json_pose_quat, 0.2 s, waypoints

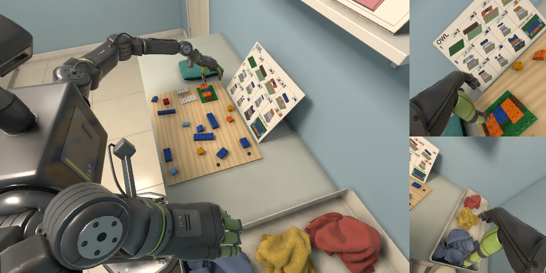R 370 -261 414, 0 0 -100, 100 0 0, 96, tips 15 -12 123, 21 106 124, 4 106 125, -13 107 122, -28 104 102. L 548 557 105, 15 -2 -99, -98 9 -15, 67, tips 15 -3 125, 23 -85 125, 6 -85 125, -10 -40 66, -21 -40 59. Base. Camera 377 -349 820, 7 59 -80, 99 -16 -3
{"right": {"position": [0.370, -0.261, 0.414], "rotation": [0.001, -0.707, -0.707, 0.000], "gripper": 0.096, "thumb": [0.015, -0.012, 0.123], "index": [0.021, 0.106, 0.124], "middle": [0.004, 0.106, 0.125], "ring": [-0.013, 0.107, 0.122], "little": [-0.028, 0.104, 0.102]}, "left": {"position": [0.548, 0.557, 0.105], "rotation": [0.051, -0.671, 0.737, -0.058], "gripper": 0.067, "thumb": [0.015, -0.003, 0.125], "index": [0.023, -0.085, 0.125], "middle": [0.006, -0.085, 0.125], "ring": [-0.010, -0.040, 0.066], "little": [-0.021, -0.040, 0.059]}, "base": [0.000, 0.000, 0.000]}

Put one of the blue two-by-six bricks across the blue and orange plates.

{"right": {"position": [0.371, -0.261, 0.414]}, "left": {"position": [0.540, 0.527, 0.106], "rotation": [0.042, -0.610, 0.790, -0.057], "gripper": 0.050, "thumb": [0.015, -0.013, 0.125], "index": [0.023, -0.078, 0.126], "middle": [0.006, -0.078, 0.125]}}
